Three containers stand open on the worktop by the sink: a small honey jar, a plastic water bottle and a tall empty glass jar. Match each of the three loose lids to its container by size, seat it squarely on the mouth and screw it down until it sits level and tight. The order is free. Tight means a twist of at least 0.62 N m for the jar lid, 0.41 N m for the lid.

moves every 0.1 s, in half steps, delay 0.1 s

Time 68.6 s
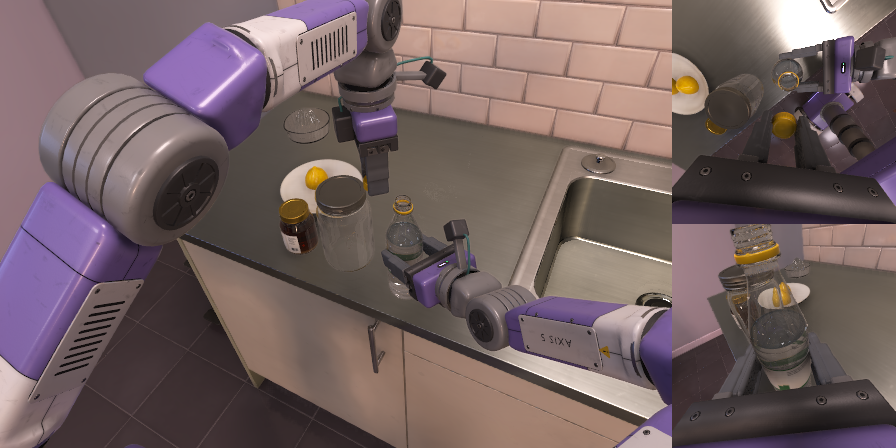C545 R510651375453531583587500549057e564586275 L501612372500600500517500401031e460550309

R500502500500500500497 L530514505500500500497
L542524508500500500497
L545532509502500499497
L530536507500500500497
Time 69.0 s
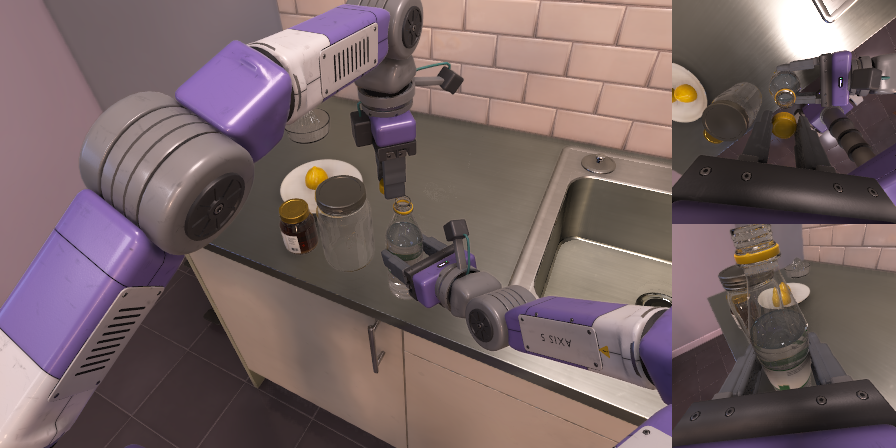C545 R510651375453531583587500549057e564586275 L508616373500600500517500401031e463555312

R500502500500500500497 L513530504500500500497
R500502500500500500497 L503518501500500500497
R500502500500500500497 L500506500500500500497
R500502500500500500497 L500500500502500499497
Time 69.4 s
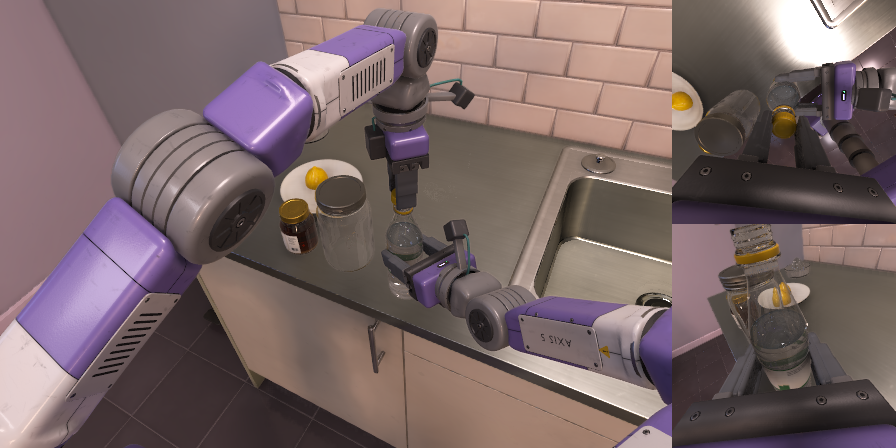C545 R510651375453531583587500549057e564586275 L511621373500600500517500401031e466561314

R500502500500500500497 L500500500500500500497
R500502500500500500497 L500498500500500500497
R500502500500500500497 L501500502500500500494
R500502500500500500497 L499504503
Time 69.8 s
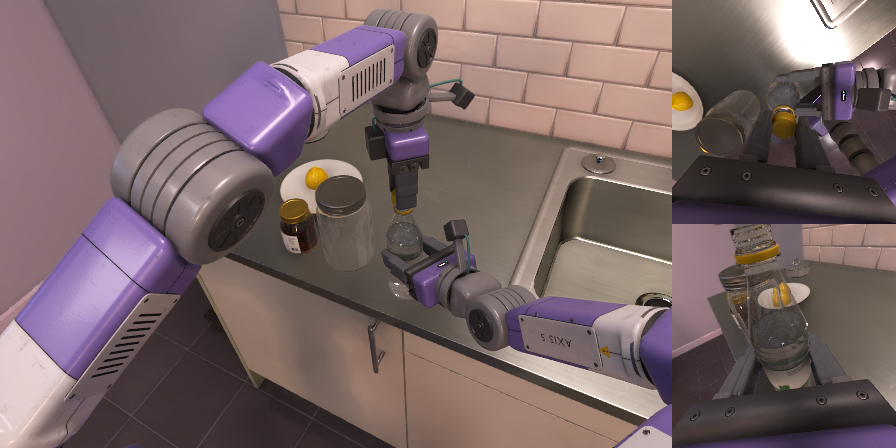C545 R510651375453531583587500549057e564586275 L511621373500600500517500401031e466560313

R500502500500500500497 L499508503
R500502500500500500497 L500510500
R500502500500500500497 L500508500
R500502500500500500497 L500510500
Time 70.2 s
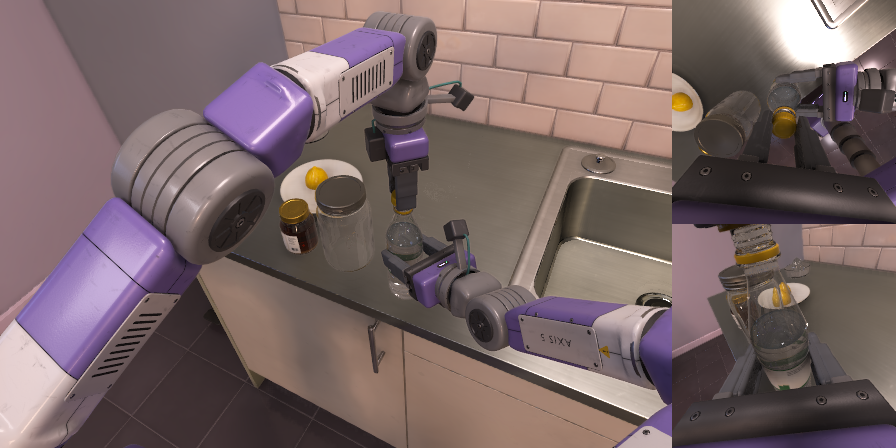C545 R510651375453531583587500549057e564586275 L511622374500600500517500401030e466560314

hold
hold
hold
hold
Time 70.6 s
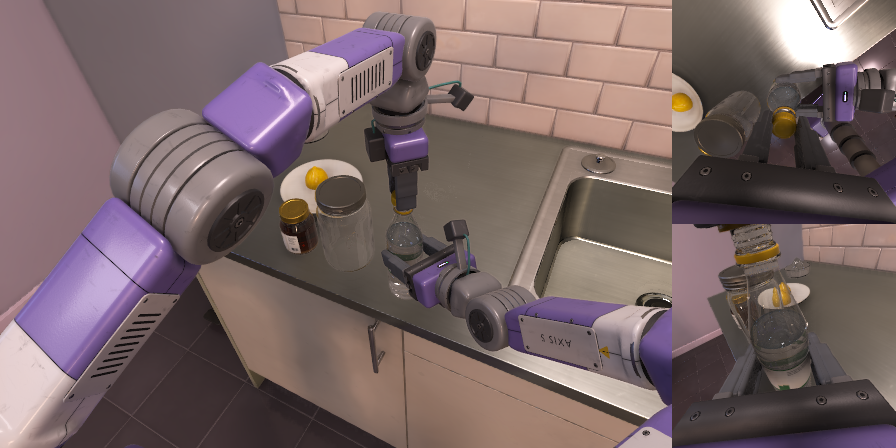C545 R510651375453531583587500549057e564586275 L511622374500600500517500401030e466560314

hold
hold
L498508501
hold
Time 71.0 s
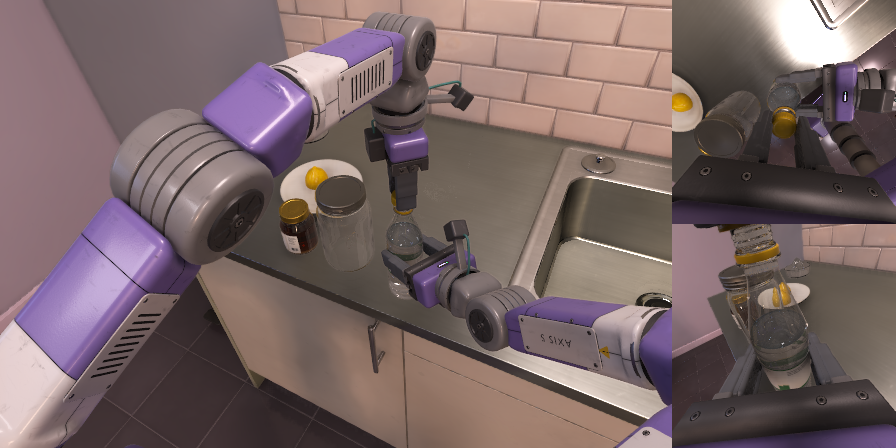C545 R510651375453531583587500549057e564586275 L511622374500600500517500401030e466560314

L501508502
hold
L503508501
L503508501500500500500
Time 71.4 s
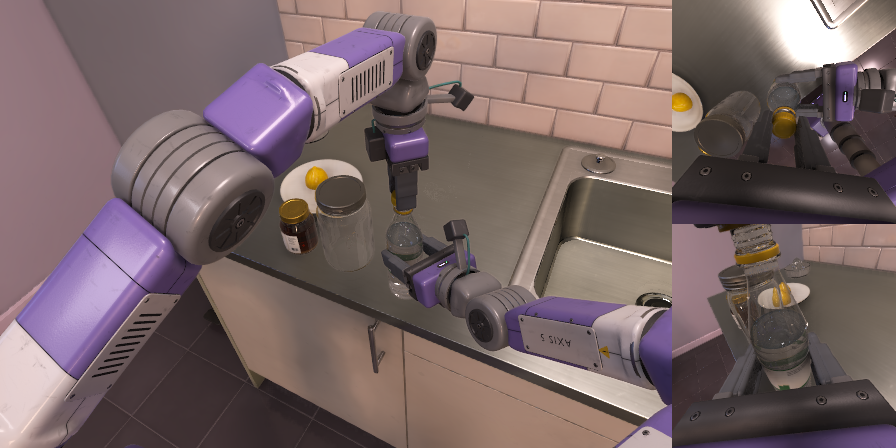C545 R510651375453531583587500549057e564586275 L511622374500600500517500401030e466561314

L502508499
L501508497
hold
L499508498
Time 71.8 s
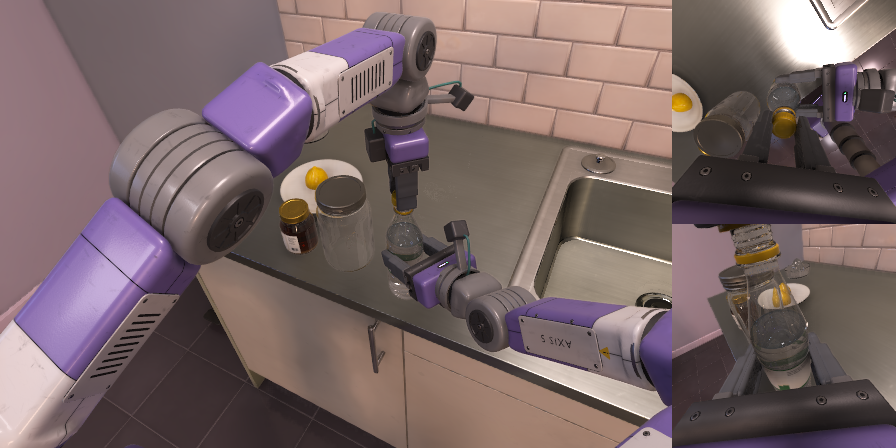C545 R510651375453530583587500549057e564586275 L511622373500600500517500401030e466560313

L497508499
L496508500
R500502500498500501497
R500502500498500501497 L496510502
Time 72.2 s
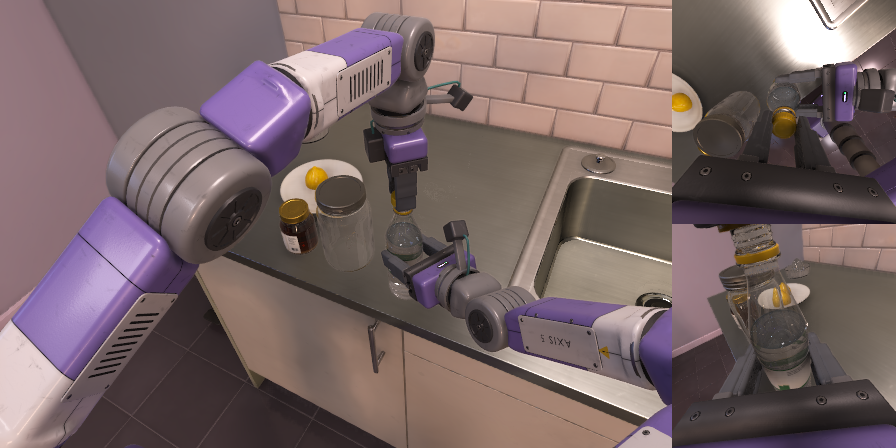C545 R510651375453530583587500549057e564586275 L511622373501600500517500401030e466560313

R500502500498500501497 L497510504
L496510505
L496508506
L498508505
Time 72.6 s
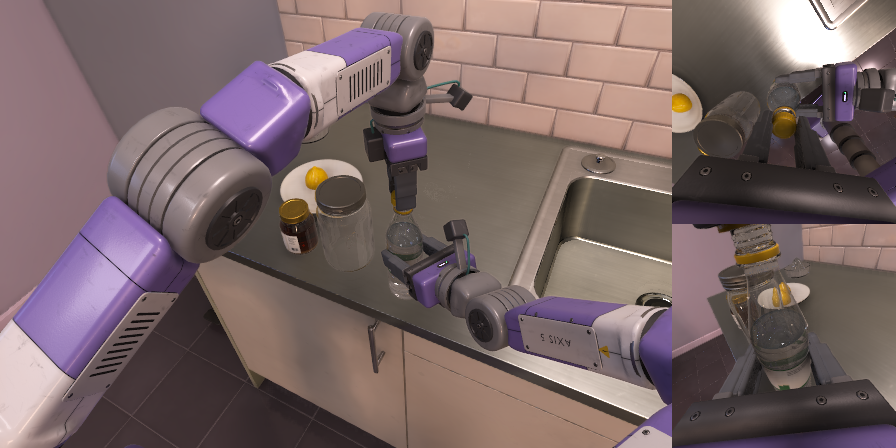C545 R510651375453531583587500549057e564586275 L511622374501600500517500401030e466560314

hold
L501510506
hold
L503508505
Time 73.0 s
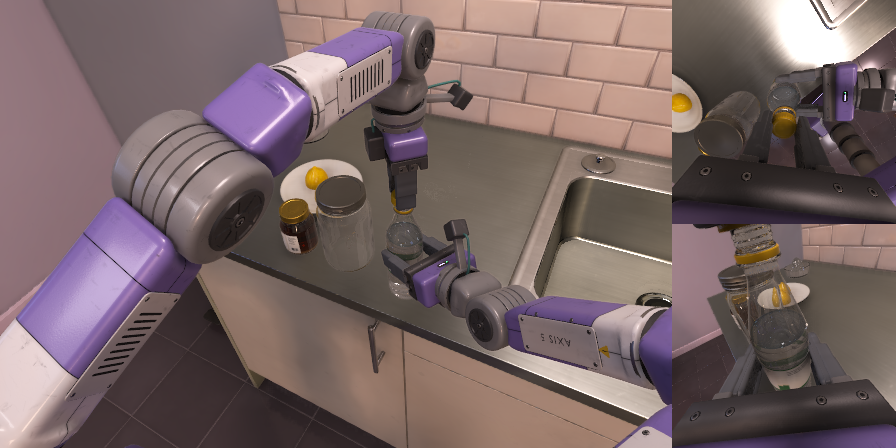C545 R510651376453531583587500549057e564586275 L511622374501600499517499401030e466561314

L504508503
L504508503
L504508500
L504508498
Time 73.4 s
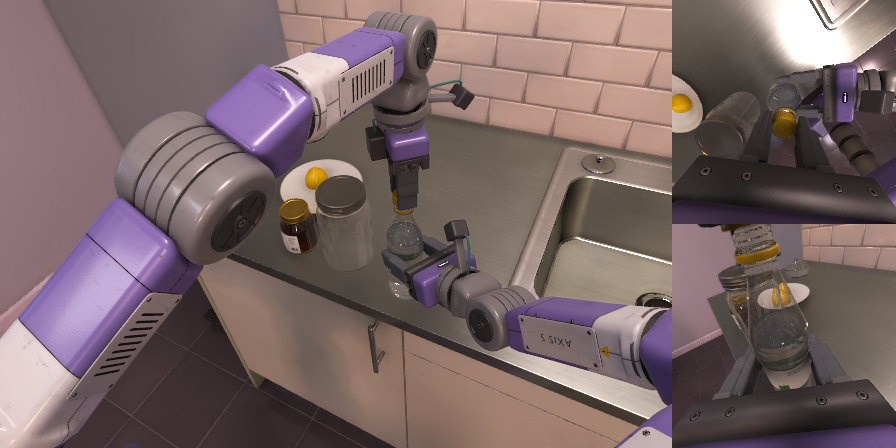C545 R510651375453531583587500549057e564586275 L511623374500600500517500401030e466562314

L500502500
R500502500500500500497 L496500502
L496504502
L499508503501500502500
